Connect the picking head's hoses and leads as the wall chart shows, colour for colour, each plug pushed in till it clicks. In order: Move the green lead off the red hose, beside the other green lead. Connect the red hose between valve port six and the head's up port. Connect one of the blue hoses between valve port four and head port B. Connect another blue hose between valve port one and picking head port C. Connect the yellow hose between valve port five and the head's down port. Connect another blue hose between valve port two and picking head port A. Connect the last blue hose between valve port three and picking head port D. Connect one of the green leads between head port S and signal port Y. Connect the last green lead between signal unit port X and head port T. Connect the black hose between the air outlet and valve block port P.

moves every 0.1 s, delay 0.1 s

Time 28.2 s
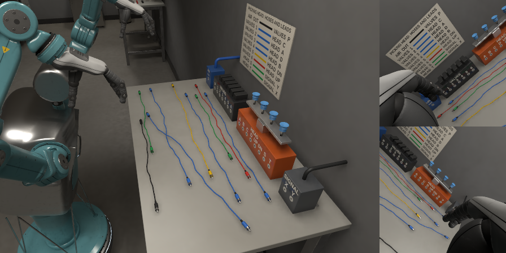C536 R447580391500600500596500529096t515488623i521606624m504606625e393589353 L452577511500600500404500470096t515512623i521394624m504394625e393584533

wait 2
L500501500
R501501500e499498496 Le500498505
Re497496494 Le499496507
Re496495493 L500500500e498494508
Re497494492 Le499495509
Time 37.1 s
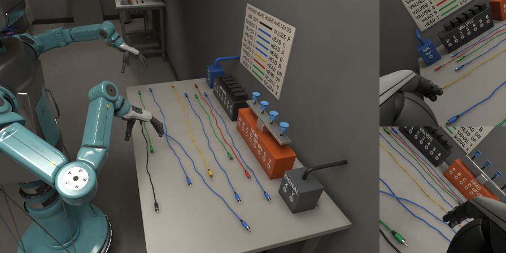C536 R462646439500600500596500529096t515488623i521606624m504606625e433624363 L431640567505598482406499467096t515512623i521394624m504394625e337605583

L479511519509501502500e478491500
L481509516509502502500e481489500
L484506512507502502500e487490499
L488503510506502502500e491493499
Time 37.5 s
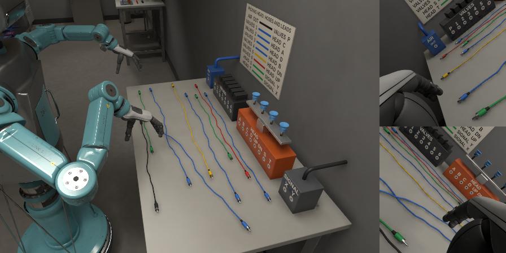C536 R462646439500600500596500529096t515488623i521606624m504606625e433625363 L422645575502600495405500469096t515512623i521394624m504394625e327601583

L491503506504501502500e493493500
L495503504503501501500e495495500
hold
hold
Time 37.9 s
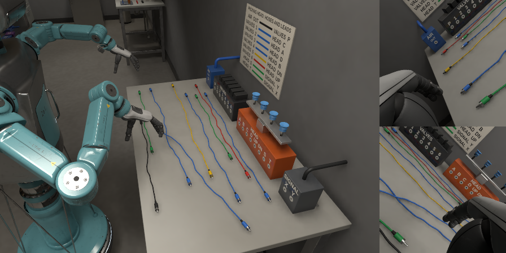C536 R462646439500600500596500529096t515488623i521606624m504606625e433624363 L419646578500600500404500471096t515512623i521394624m504394625e324598583

hold
L500500500
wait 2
Li499500500m500510500
Li497500500m500534493
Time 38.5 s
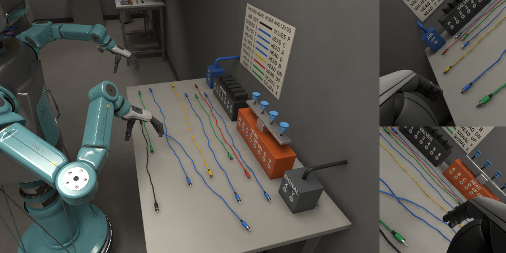C536 R462646439500600500596500529096t515488623i521606624m504606625e433624363 L419646578500600500404500471096t515512623i521394624m504394625e323598583

Li495500500m501555471
Li495500500m502549457
Lm502527461
hold
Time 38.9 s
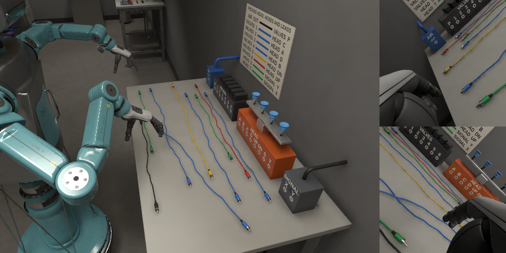C536 R462646439500600500596500529096t515488623i521606624m504606625e433624363 L419646578500600500404500471073t515512623i516395624m505453591e323598583

Lm500502492
Lm500501495
hold
hold
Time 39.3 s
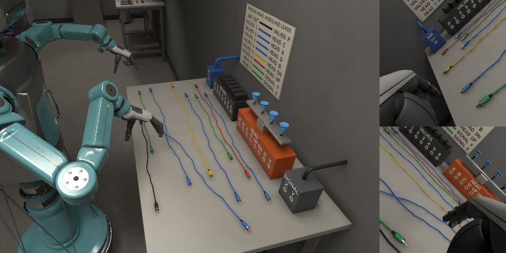C536 R462646439500600500596500529096t515488623i521606624m504606625e433624363 L419646578500600500404500471072t515512623i515395624m506457576e323598583

Ri499500500m500493500
Ri497500500m500467494
Ri495500500m501445473
Ri495500500m502449457
Rm501472460
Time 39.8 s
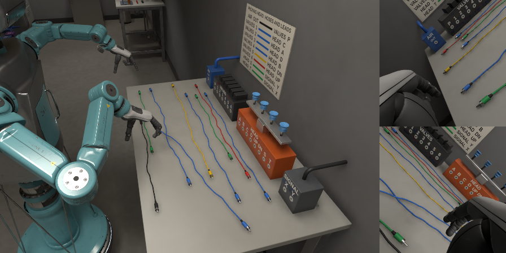C536 R462646439500600500596500529086t515488623i518605624m505572618e433624363 L419646578500600500404500471072t515512623i515395624m506457575e323598583

Rm501491478
Rm501498492
Rm500499494
hold
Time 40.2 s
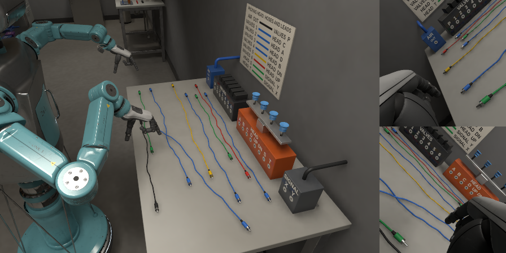C536 R462646439500600500596500529072t515488623i515605624m506544579e433624363 L419646578500600500404500471072t515512623i515395624m506457575e323598583

Rm500500497
B504495499
B511485497
B520473495
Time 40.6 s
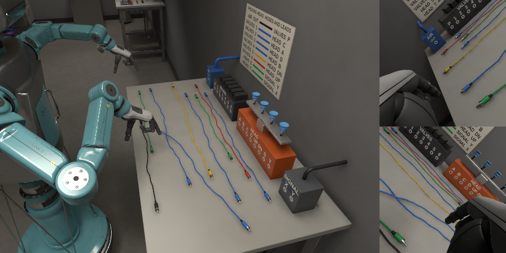C536 R462645438500600500596500529072t515488623i515605624m506544574e434624362 L419646577500600500404500471072t515512623i515395624m506457575e324598583

B527463493
B532456491
B534454491
B533455491
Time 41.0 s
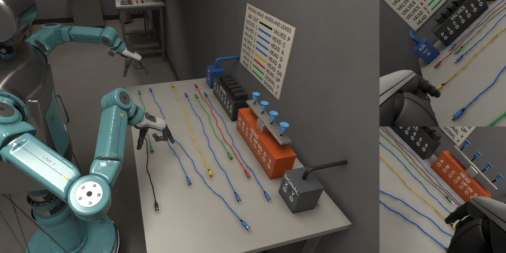C536 R477646424500600500596500527072t515488623i515605624m506544574e447624349 L437646564500600500404500473072t515512623i515395624m506457575e342598572

B530460492
B524468494
B515479496
B506492498
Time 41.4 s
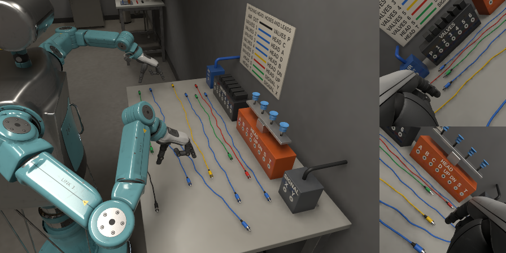C536 R494646407500600500597500525072t515488623i515605624m506544574e462624334 L458646548500600500403500475072t515512623i515395624m506457575e363598558

hold
hold
hold
hold
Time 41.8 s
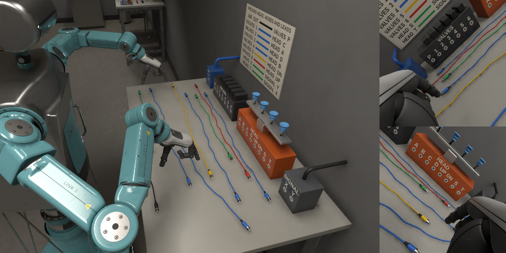C536 R496645406500600500597500524072t515488623i515605624m506544574e464624332 L460646547500600500403500475072t515512623i515395624m506457575e365598557

hold
hold
hold
hold
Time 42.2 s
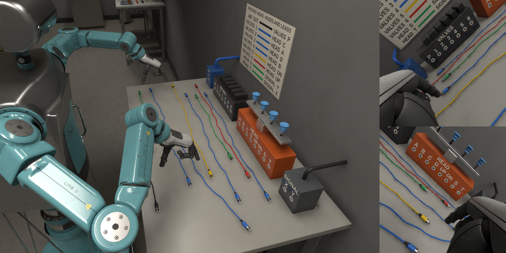C536 R496646406500600500597500524072t515488623i515605624m506544574e464624332 L460646547500600500403500475072t515512623i515395624m506457575e365598557

R508503506i500496501 L509503502i500504501
R518506512t500506502i500488503m500500499 L519506505t500494502i500512503m500500499
R528509519t500502501i500493502m500500501 L529509508t500498501i500507502
R534511523t500506501i500491500m500500501 L536511509t500494501i500509500
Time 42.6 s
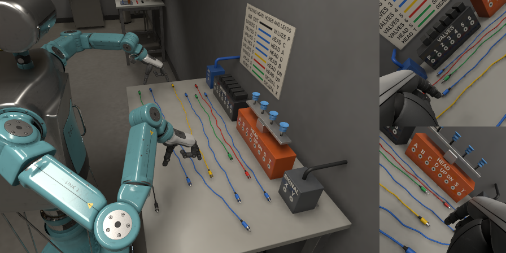C536 R499647408500600500597500524068t515489623i515601625m506544574e465625334 L464647548500600500403500475068t515511623i515399625m506457574e369602557

R539513527t500510500i500490494 L541513510500499500500t500490500i500510494
R542514529500499499500t500512500i500491493 L545514510t500488500i500509493
R544515530i500490486m500500499 L547515511i500510486
R544515530t500505497i501489486 L547515511t500495497i501511486
